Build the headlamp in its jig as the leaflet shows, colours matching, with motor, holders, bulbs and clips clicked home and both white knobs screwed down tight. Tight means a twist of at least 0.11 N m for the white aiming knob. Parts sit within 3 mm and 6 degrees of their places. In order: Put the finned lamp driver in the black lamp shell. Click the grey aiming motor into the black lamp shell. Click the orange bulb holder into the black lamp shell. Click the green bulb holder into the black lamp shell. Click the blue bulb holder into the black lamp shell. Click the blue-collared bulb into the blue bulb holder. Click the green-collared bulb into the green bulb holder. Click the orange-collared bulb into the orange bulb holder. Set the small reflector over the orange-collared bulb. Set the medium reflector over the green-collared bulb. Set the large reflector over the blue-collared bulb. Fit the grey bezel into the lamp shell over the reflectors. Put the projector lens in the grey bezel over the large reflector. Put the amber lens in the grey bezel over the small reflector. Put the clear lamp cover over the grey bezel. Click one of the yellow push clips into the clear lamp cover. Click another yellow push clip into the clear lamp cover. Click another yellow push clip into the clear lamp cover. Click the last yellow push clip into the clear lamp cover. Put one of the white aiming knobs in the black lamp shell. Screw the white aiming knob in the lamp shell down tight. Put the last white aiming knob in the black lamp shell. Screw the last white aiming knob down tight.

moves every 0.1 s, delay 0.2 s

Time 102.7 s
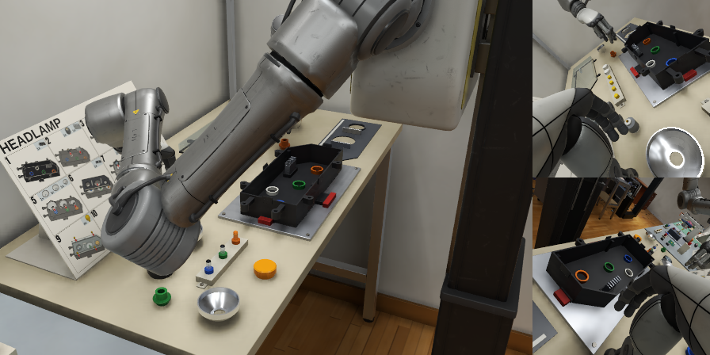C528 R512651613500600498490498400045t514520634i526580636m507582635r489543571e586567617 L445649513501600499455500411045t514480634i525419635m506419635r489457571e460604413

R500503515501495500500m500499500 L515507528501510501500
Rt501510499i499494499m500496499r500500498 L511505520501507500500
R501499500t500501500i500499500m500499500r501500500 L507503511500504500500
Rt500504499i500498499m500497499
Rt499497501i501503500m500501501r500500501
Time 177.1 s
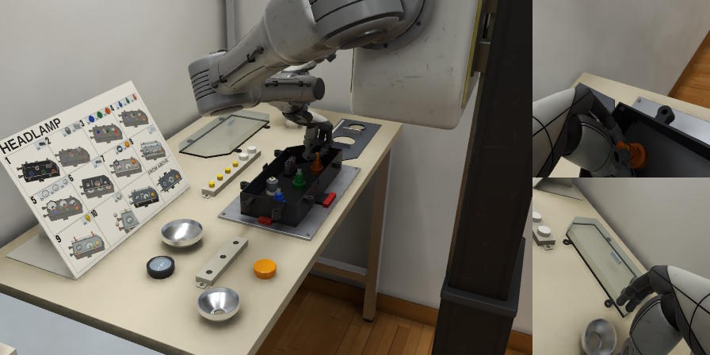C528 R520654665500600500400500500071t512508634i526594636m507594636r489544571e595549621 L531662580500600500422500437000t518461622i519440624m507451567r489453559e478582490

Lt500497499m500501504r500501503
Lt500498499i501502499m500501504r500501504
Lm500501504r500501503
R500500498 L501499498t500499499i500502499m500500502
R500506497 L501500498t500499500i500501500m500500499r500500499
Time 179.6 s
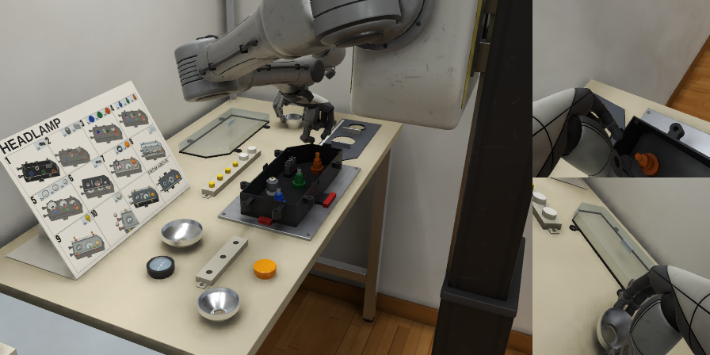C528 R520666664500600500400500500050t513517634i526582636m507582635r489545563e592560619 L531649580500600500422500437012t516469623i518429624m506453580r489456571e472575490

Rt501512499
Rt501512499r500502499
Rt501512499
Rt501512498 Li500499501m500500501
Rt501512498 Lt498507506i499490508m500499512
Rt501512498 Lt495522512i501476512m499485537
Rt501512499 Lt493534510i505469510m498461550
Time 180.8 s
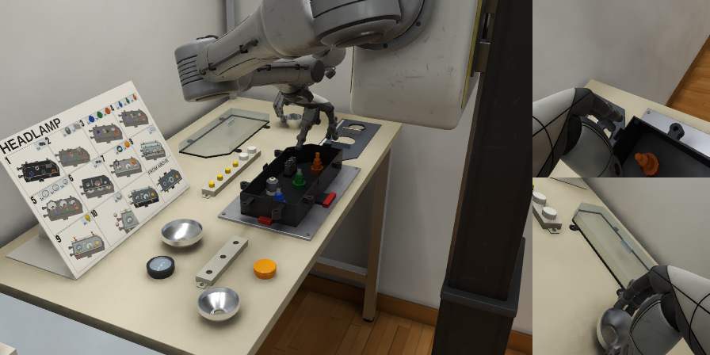C528 R520666664500600500400500500050t513517634i526582636m507582635r489547560e592560619 L531649580500600500422500437100t509508634i525391636m506394636r489456571e472575490

R500494498500499500500t501512498 L499498494t501496500i501500499m500505500
R500487498500498500500t501512498 L496498486t501493501i501502500m500506501
R501479493500494500500t501512498i499494499e502486503 L490497475500501500500m500506500
R502472485500488500500t501512499 L486495463500502500500i500498499
R503467476500483500500t501512499 L482494454500503500500i500496498
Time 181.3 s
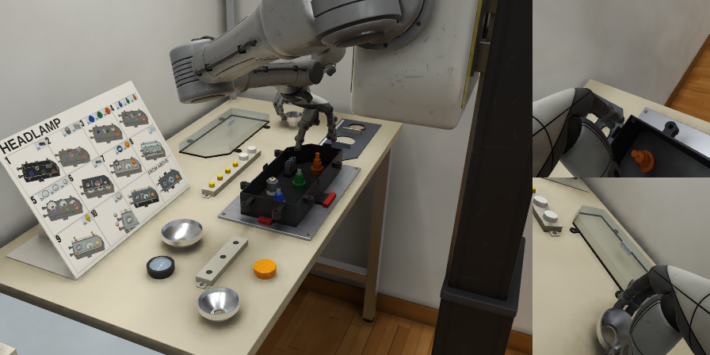C528 R520662664500600500400500496049t513517634i526582636m507582635r489547560e593556619 L529649576500600500422500438092t510504634i526396637m507394636r489456571e468576486

R504465465500479500500t501512499 L480495448
R506466458500476500500t501512499 L479496446499502499500t500497500i500492498m500502500
R506469454499475500500t501512498 L479497445499503499500t500493501i500495499m500504500r500500498
R507473452499475500500t501512498 L478497446499503500500t500500499i500495498m500499500r500501500e471491459
R507476450499475500500t501512498 L478498445499503500500t500502499i500500499m500498500r500500501e473489458
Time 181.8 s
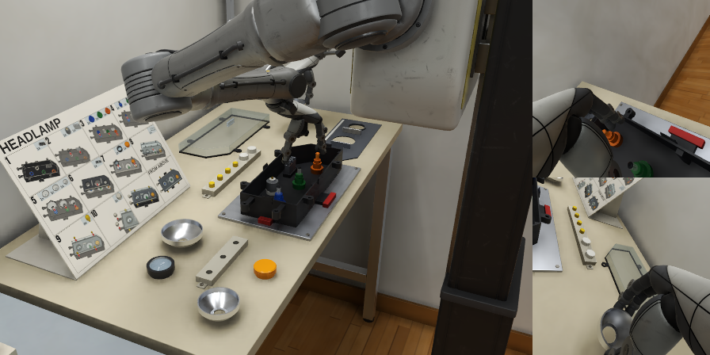C528 R522646647500600501408500460050t513516634i526582636m507582635r489547560e602542620 L519646550500600501419501441089t510500634i525392636m507397635r489456571e450576465

R507479449499475500500t501512499 L479498445499503500500i500502499r500500501
R507482447499475499500t501512499 L479499445499503500500t500501500i500499500
R507485446499475499500t501512499e499490501 L478500445499503500500t500501500i500503500
R507489445499475500500t501512499e497493501 L478501445499503500500
R507494445499475500500t501512499 L478501445499503500500
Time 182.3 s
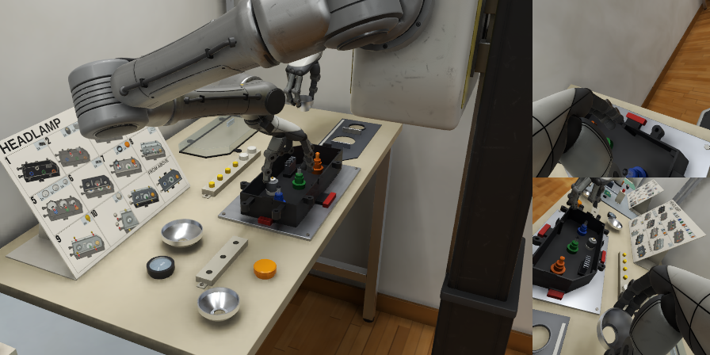C528 R526636621500600501434501425050t513516634i526582636m507582635r489547560e605532619 L508645523500600501417500445092t510502633i525393636m507396635r489457571e438572441

R507499445499475500500t501512499 L479502446
R508505445499475499500t501512498 L479502446499502500500
R508512446499475499500t501512498 L479503446499503499500
R506517452499477500500t501512498 L478504446499503500500
R504521460499479500500t501512499 L478504446499503500500
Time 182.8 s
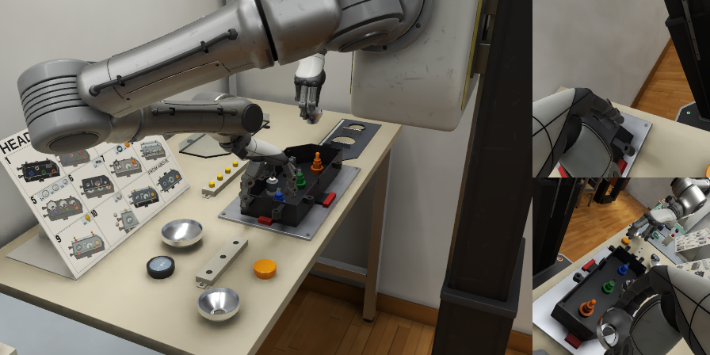C528 R530638594500600501473501404049t513517634i526582636m507582635r489547560e603536620 L497646495500600501414501449090t510502633i525396635m507396635r489457571e433563414

R504522470500483500500t501512499 L478505446499503500500
R503518479500488500500t501512499 L478506446499503500500
R502511488500493500500t501512499 L478507446499503500500
R501504494t501512499 L479508446
R501500498500499500500t501512499 L480508449499502500500e505472474
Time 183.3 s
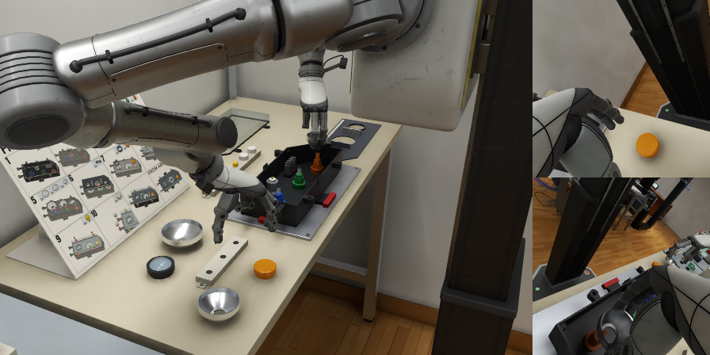C528 R531647580500600500500500400050t513516634i526582636m507582635r489547560e598548620 L485649468500600501412501453090t510502633i525396635m507396635r489457571e434549392

Rt501512498 L481509452499502500500e506478479
R501499499t501512498 L484508461499502500500
Rt501512498 L488506472499502500500
Rt500512499 L493503483
Rt500512499
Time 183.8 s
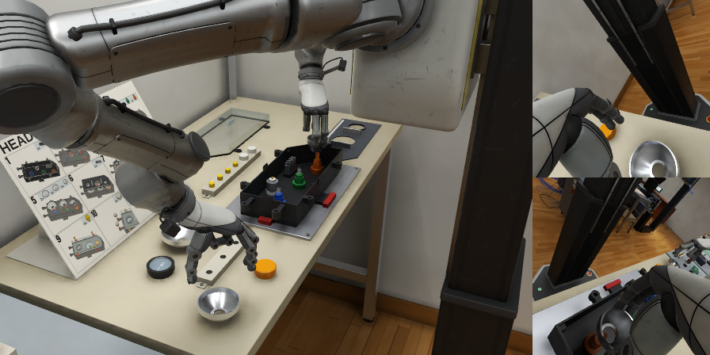C528 R531648579500600500501500400049t513517634i526582636m507582635r489547560e598548620 L477653447500600501410501456090t510502633i525396635m507396635r489457571e438540379

Rt500512499
Rt501512499
Rt501512499
Rt501512499
Rt501512498
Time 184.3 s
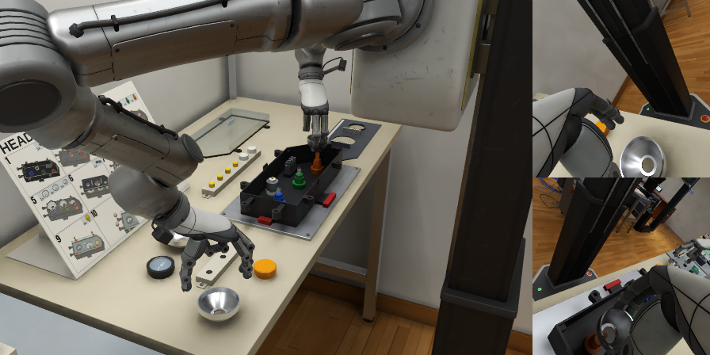C528 R531648579500600500501500400050t513516634i526582636m507582635r489547560e598548620 L476654445500600500410500456090t510502633i525396635m507396635r489457571e438539379

R501500499t501512498
Rt500512498
R501500500t500512499
Rt500512499
Rt500512499
R501500499t500512499
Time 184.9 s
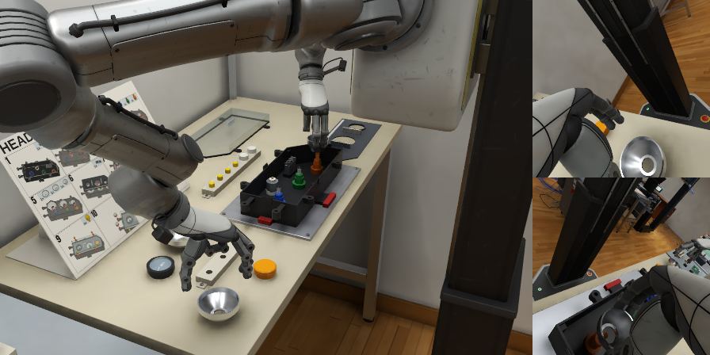C528 R531648580500600500501500400050t513516634i526582636m507582635r489547560e598549620 L476654445500600500410500456090t510502633i525396635m507396635r489457571e438539379

R501505498t500512499
R501511498t500512498
R502515499t500512498
R502515499t500512498
R501512499t500512499
R501509499t500512499
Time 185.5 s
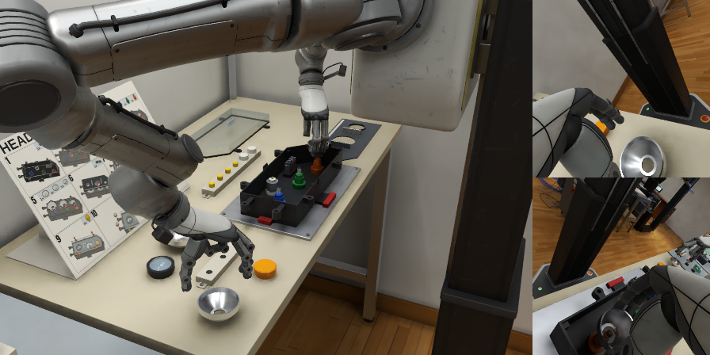C528 R532652579500600500501500400049t513516634i526582636m507582635r489547560e597552620 L476654445500600500410500456090t510502633i525396635m507396635r489457571e438539379

R501507499t500512499
R501506499t500512499
Rt500512498
Rt500512498
Rt500512498
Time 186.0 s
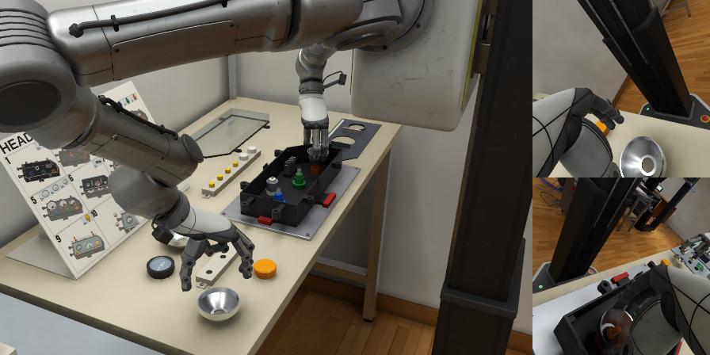C528 R532658579500600500501500400050t513516634i526582636m507582635r489547560e597556619 L476654445500600500410500456090t510502633i525396635m507396635r489457571e438539379

Rt500512499
R501500499t500512499 L501501499
R501502499t500512499 L501508499
R501505499t500512499 L501515500
R500505500t500512499 L501521500
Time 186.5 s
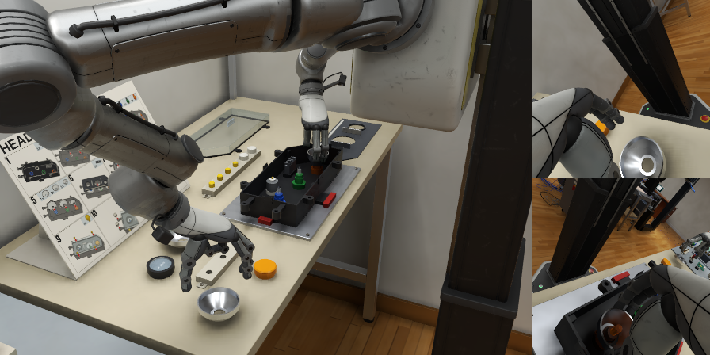C528 R532658579500600500501500400050t513516634i526582636m507582635r489547560e597556619 L476655445500600500410500456090t510502633i525396635m507396635r489457571e438540379

R500503500t500509499i499496499m500496499 L500523500t500497500i500501500m500502500
Rt500503500i500499500m500499500 L501521499t501493500i500505500m500506500
Rt500499500i500501500m500501500 L501515499t502491500i501508500m500509500
R501499499 L501508499i501510500m500510500
R501498499t500499500m500501500 Lt501494500i500505500m500505500
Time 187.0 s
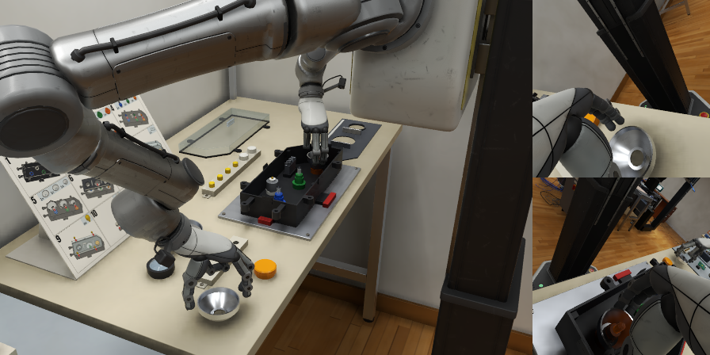C528 R532660579500600500501500400052t513516634i526583636m507583636r489547560e596557619 L476666445500600500410501456079t511496633i525401635m507401635r489457571e438548382

R501490499t500499500i500501500e498492502 Lt501495500i500505500m500505500
R501482499t500497500i500503500m500503500 Lt500497501i500501500m500501500
R500478499t499495500i500507500m500506500r500498503 Lt500493501i500503500m500503500r500500498
R500480499t500497500r500497507 Lt500488500i499505500m500505499r500500497
R501487500t500499500r500497507 Lt500487499r500500497
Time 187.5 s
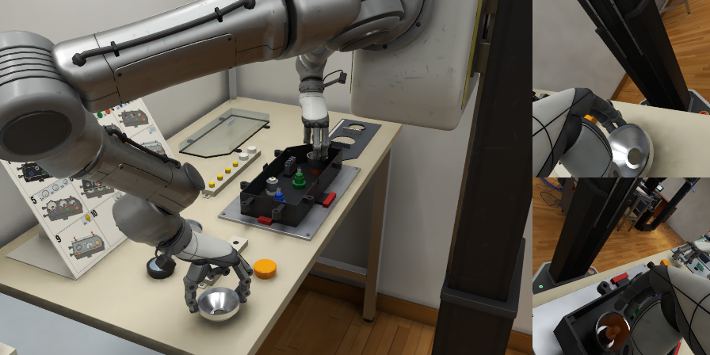C528 R532655579500600500501500400056t512513634i526585636m507586636r489547560e596554619 L476666445500600500410500456070t512493634i526407635m506406635r489457571e438549382

R501495499i500501500r500499506 Lt500488499i499506500m500506499r500500497
Rt500501500r500500504 Lt500489500r500500497
Rr500500503 Lt500489500m500507500r500500497
Lt500489500r500500497
Rt499494500i500509498m500504499r500500502 Lt500488500m500506500r500499497
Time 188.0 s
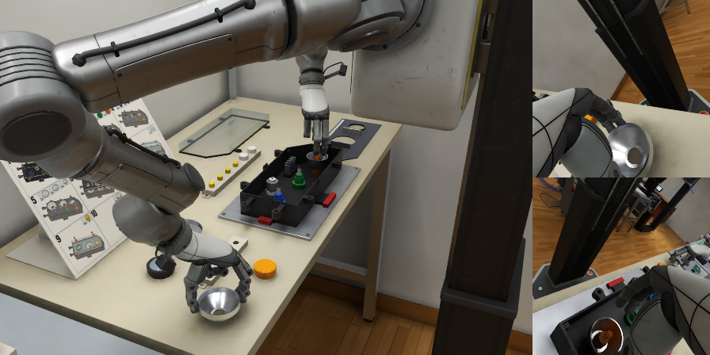C528 R532651579500600500501500400063t512511634i526590636m507590636r489544570e597550620 L476666445500600500410500456068t512491634i526407635m506407635r489457566e438549382

Rt496477498i500527493m500518496r499500514 Lt500488499r500499497
Rt495460489i499540484m500533490r497525542 Lt500488499
Rt495461484i499536482m500544480r496573545 Lt500488499r500499498
Rt497473483i499526483m500531483r498590522 Lt500488499i500506500
Rm500516490r502566497 Lt500488500r500499499
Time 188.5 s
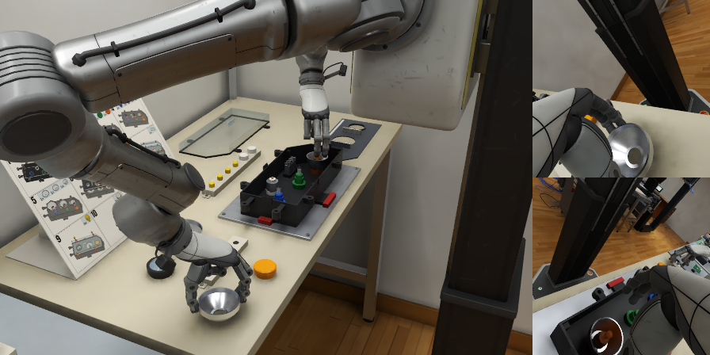C528 R532651579500600500501500400104t507474626i525629621m507624625r486570615e597550620 L476666445500600500410500456068t512491634i526407635m506407635r489455562e438549382

Rm500507495r504527491 Lt500488500r500498499
Rt500497497r502513492 Lt500488500
R500499501500502500500t500502501i500498502m500498502r501504500 L501498500t500488499
R498498507500510500500t501506504i500494505m500493506r500497504 L501492500t499488499
R496497515500519500500t501508508i500491508m500490509r500491509 L502483503t499488499e498489501
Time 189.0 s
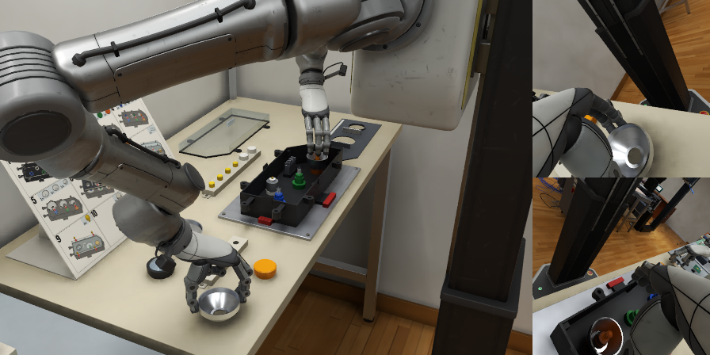C528 R532651579500600500500500400104t506462615i525642612m507641614r489641610e597550620 L476666445500600500410500456068t512491634i526407635m507407635r489453560e438549382

R494496521500527500500t501511509i500490509m500489509r500489509 L506475512t499488500e495485506
R493495523500531500500t501512507i500490509m500489509r500489509 L510471523t499488500e494489511
R490495524501532501500t500505503i500489509m500495504r500495504 L514470534t499488500e492494518
R489495524501532501500t500500501i500495504m500496504r500496503 L517471542t499488499
R488495522500533501500t500499500i500496503m500497502 L519474547t499488499
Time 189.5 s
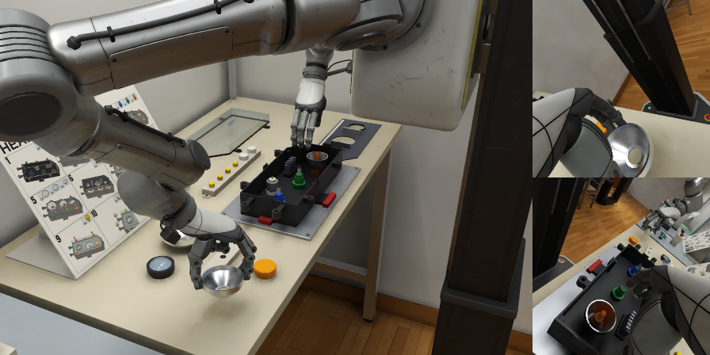C528 R528649590501600500455500410104t507477626i525627626m507626627r489626624e603544619 L479654454500600500410500456068t512491634i526407635m507407635r489453560e435543386

R489494522500533500500t500499499i500498501 L520476549500500500500t499488499
R488495522501532500500t500500499 L520479549t499488499
R488495523501532501500t500503500 L521481550t499488499
R487494521500532502500t500502501i500498501m500499500 L521483550t499488499
R487493519500532502500t499506503i500496502m500498501 L521484551t499488500
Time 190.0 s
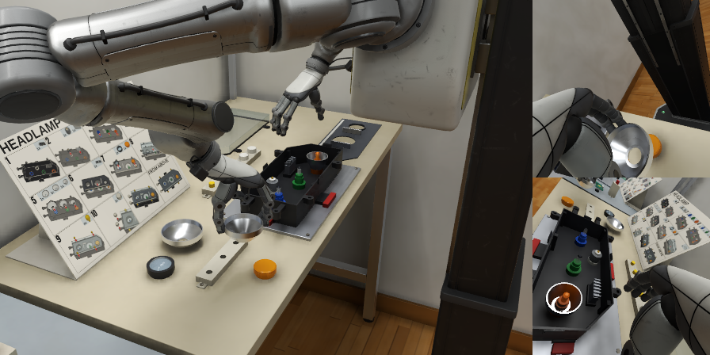C528 R521647602502600500414501450104t507477626i525623628m507623629r489624625e607539618 L489643480500600499410499456068t512491634i526407635m507407635r489453560e430548405

R488494519501532501500t500499500i500501500m500501500 L521486551t499488500e498505553
R488495522501533501500t500503501i500500499m499500500 L521489551t499488500e502507554
R488495523502533501500t499506501i500498500m500499500 L521491552t499488499e505507554
R489494523502533501500t499510503i500495502m500497501 L521493552t499488499
R490493523502533501500t500510502i500496502m500497501 L520495552t499488499
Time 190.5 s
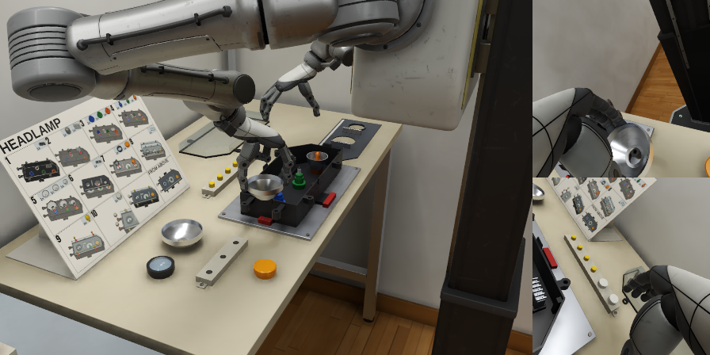C528 R515645612501600499400501499104t508480628i525621629m506623629r489624625e617551613 L498637504500600499410500456068t512491634i526407635m507407635r489453560e430551426

R490493523501533500500t499495498i500504499m500502500 L520498552t499488499
R491494523501533500500m500503499 L520502552t499488499
R492493524502533500500 L521505552t499488500
R494493524502532500500 L520510551t499488500i499506500
R497492524501532500500 L519515550t499488500
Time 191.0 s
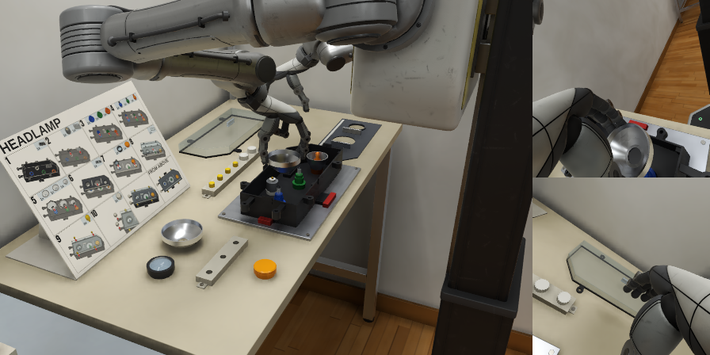C528 R510642626500600499419501559104t508481628i525622629m507623629r489624625e618576604 L510636535500600499410500456068t512491634i526407635m507407635r489453560e439556459

R499493524501533500500 L517519544t499488499e530515540
R502493524501533499500 L515521537t499488499e529515534
R506493524501533499500 L510519527t499488499
R508494523501532499500e475515499 L506515517t499488499
R510495522501532499500e474513499 L503508507t499488499
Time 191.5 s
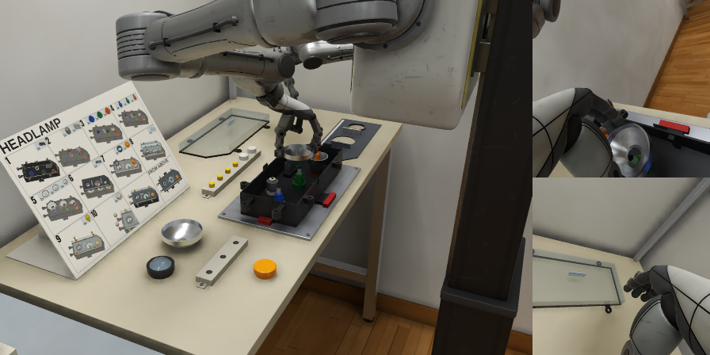C528 R510639640499600499465501594104t508480628i525623629m507623629r489624625e608589601 L518646557500600499410500456068t512491634i526407635m507407635r489453560e453563478

R510496523501533499500e471513499 Lt499488499
R509499523501533499500 Lt499488500
R507501523501532499500 Lt499488500
R504502521501529498500 Lt498488500
R501502517501524499500 Lt498488499
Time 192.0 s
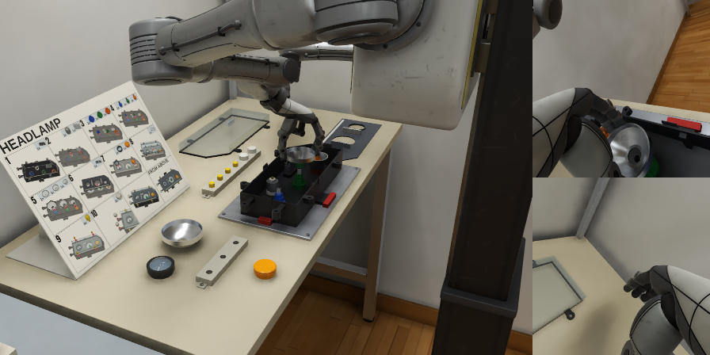C528 R514638653499600499522501598104t508480628i525623629m507623629r489624625e594595600 L519648559500600500410500456068t512491634i526407635m507407635r489453560e455565480

R499501509501514499500 Lt498488499
Lt498488499
R501498499 Lt498488499
Lt498488499
R501499498500500500500 L500500498t498488499
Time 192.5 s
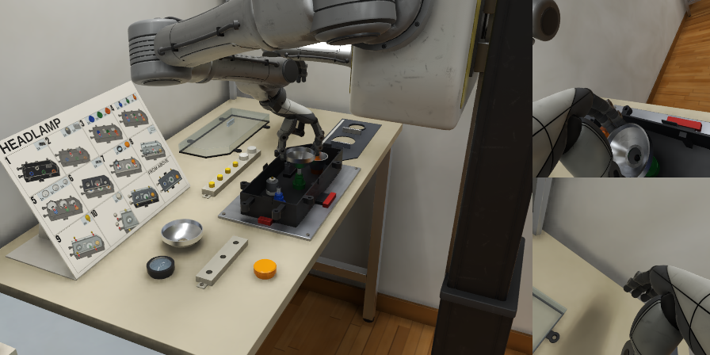C528 R514639658500600500543500590104t508480628i525623629m507623629r489624625e585597599 L519648559500600500410500456068t512491634i526407635m507407635r489453560e455565480

L500505499t498488499
L500511499t498488499
R500498499 L500514498t498488500
L500514498t498488500
L501512498t498488499
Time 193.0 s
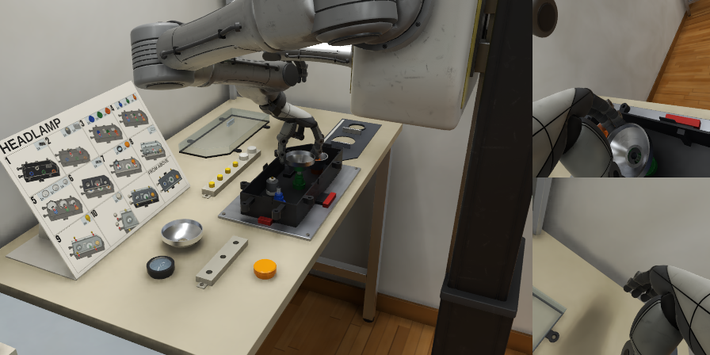C528 R514639658500600500543500590104t508480628i525623629m507623629r489624625e585597599 L518652559500600500410500456068t512491634i526407635m507407635r489453560e456567480

L501510499t498488499m501506499
L501507499t498488499
L500505499t498488499
Lt498488499m500506499
L501500498t498488499
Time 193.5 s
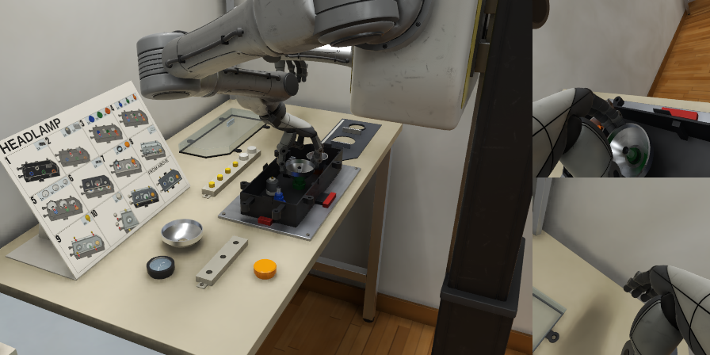C528 R514639658500600500543500590104t508480628i525623629m507623629r489624625e585597599 L518657559500600500410500456068t512491634i526407635m507407635r489453560e458571480

Lt498488499
Lt498488499
R502499498 Lt498488499
R508502495 L500502498t498488499
R517506491e515501497 L500505498t498488499
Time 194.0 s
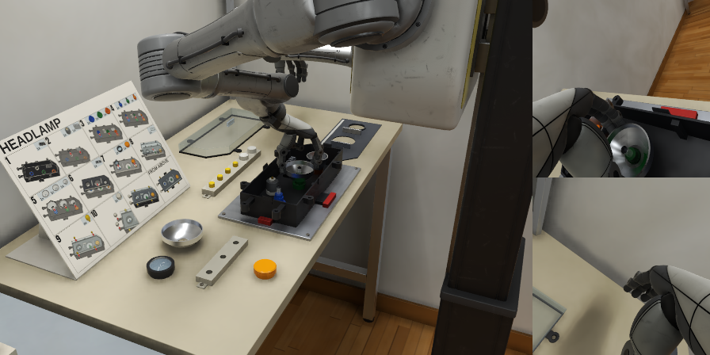C528 R514639658500600500543500590104t508480628i525623629m507623629r489624625e585597599 L518658559500600500410500456068t512491634i526407635m507407635r489453560e458571479

R527510486e527503493 L501505498t498488500
R536514482e535504489 L501502499t498491500i500504500m500505500
R543517478 Lt499497500i500501500m500502500
R547519476 Lt500500499i500499500m500499500
R548519476
